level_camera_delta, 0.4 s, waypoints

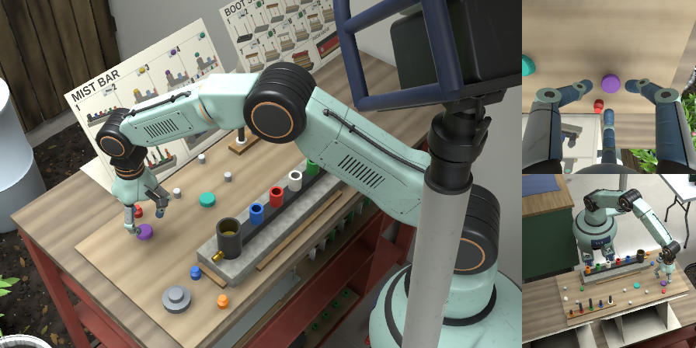R -262 1006 815, 2 100 0, -95 1 -31, 55, tips 0 -36 147, 30 18 146, -31 18 146. Base. Camera 1082, 0 73 68, 100 0 0

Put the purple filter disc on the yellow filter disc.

R495531501500500501499t500501500i499500500m501500500 B500500500
